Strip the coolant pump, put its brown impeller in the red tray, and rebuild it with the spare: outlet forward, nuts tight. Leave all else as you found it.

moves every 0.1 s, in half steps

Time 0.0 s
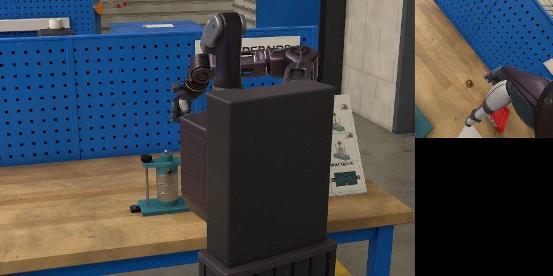C518 R480628691500600500451500587080t513490603i518589604m503590605r489590602l476588586e560580664

R499498498
R499494498
R499482498e502484499
R498466496e502468499
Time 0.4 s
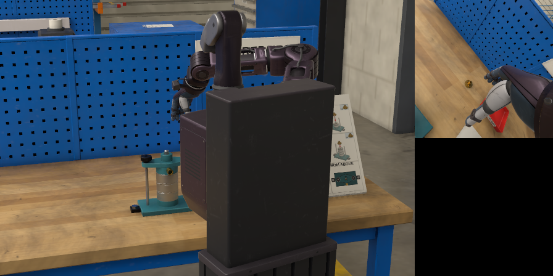C518 R480625691500600500451500587080t513490603i518589604m503590605r489590602l476588586e560579663

R498452496e502458499
R498450496e502456499
R499454498e502458499
R499458498e502460499
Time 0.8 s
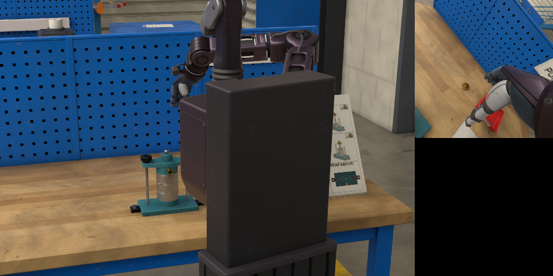C518 R480615691500600500451500587080t513490603i518589604m503590605r489590602l476588586e560570663

R499462498e503464501
R498460496e501462502
R500458496e503458501
R501458497e502456499
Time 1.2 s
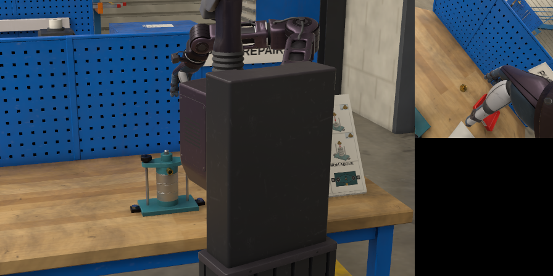C518 R480607691500600500451500587080t513490603i518589604m503590605r489590602l476588586e560562663

R499464498e503460501
R499480498e501474502
hold
hold
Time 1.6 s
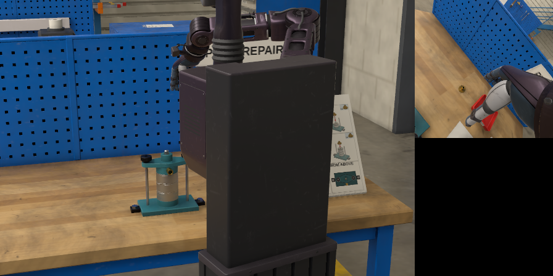C518 R480604691500600500451500587080t513490603i518589604m503590605r489590602l476588586e560556664

hold
hold
hold
R498498496
B501505502
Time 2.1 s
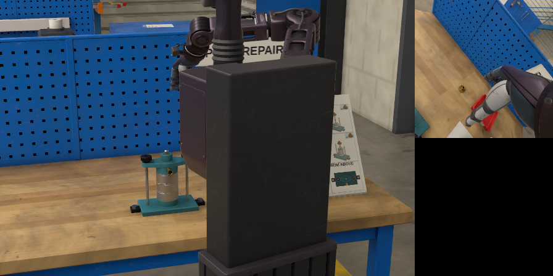C518 R480604691500600500451500587080t513490603i518589604m503590605r489590602l476588586e560556664

B503513504
B506521507
B508529510
B509537513
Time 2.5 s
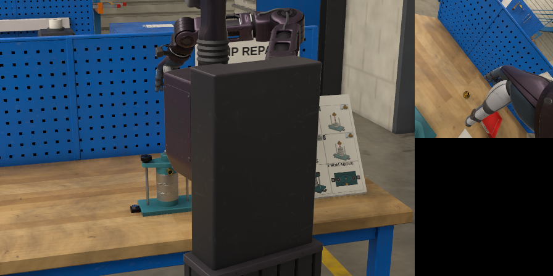C518 R467603687500600500449500586080t513490603i518589604m503590605r489590602l476588586e549556662

B511545515
B512551518
B513556520
B514560521
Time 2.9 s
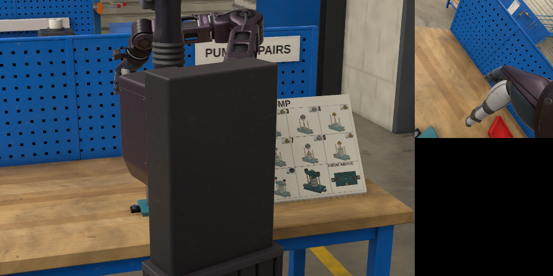C518 R438603678500600500444500583080t513490603i518589604m503590605r489590602l476588586e523556658

B516564522
B517568523
B516569524
B516570524
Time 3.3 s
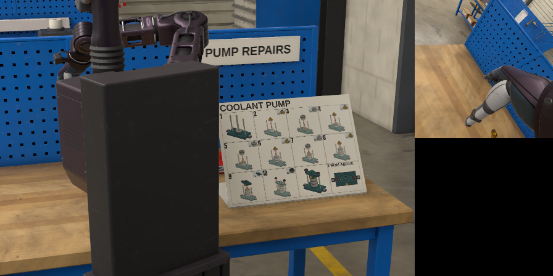C518 R405604666500600500439500579080t513490603i518589604m503590605r489590602l476588586e488556650

B516569523
B516567523
B515563522
B515560521
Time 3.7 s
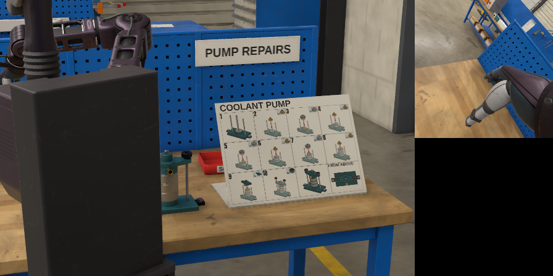C518 R366604647500600500433500574080t513490603i518589604m503590605r489590602l476588586e454556639

B514556519
B512550517
B511544515
B509536513
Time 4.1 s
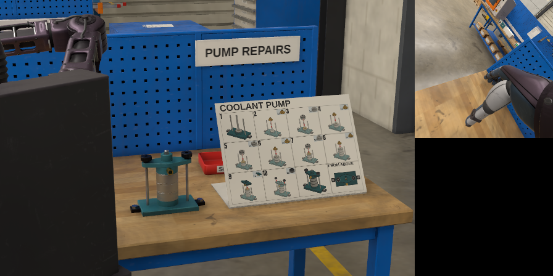C518 R341603633500600500430500571080t513490603i518589604m503590605r489590602l476588586e428556629

B507529510
B505521507
B503512504
hold
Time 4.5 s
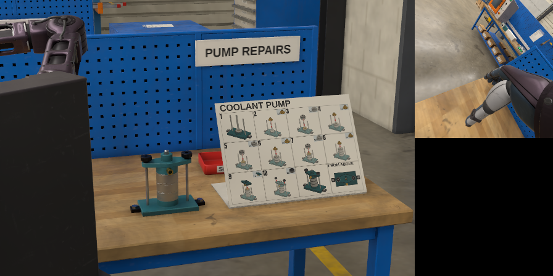C518 R332603628500600500428500570080t513490603i518589604m503590605r489590602l476588586e417556624

hold
B500500500
hold
Ri501500500r500489501l500497502
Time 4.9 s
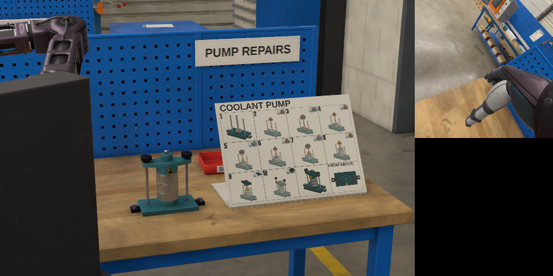C518 R333604628500600500428500570080t513490603i518589604m503590605r489590602l476588586e417556624

Rm501500500r500467495l501480506
Ri502500500m502500500r501449473l505453495
Rr502457459l506449471
Rr502479460l504468461
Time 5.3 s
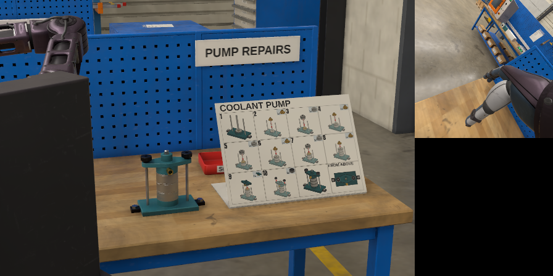C518 R333603628500600500428500570080t513490603i520589604m505590605r491535570l482534572e416556624

Rr501495481l501491473
Rl500501487
Rr500500498l500501496
R501500497r500501497l500501497
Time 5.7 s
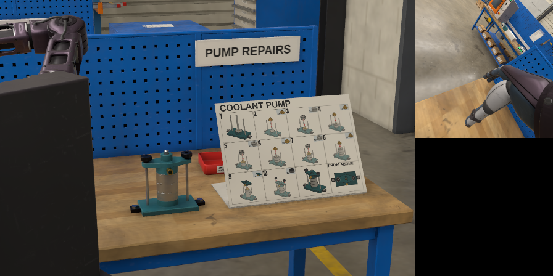C518 R332603628500600500428500570080t513489603i520589604m505590605r492533558l482533551e416556624

R503504496496502502500
R505510497488506504500e511520508
R511516499481508508500e520536512
R518520504476512510500e530544514
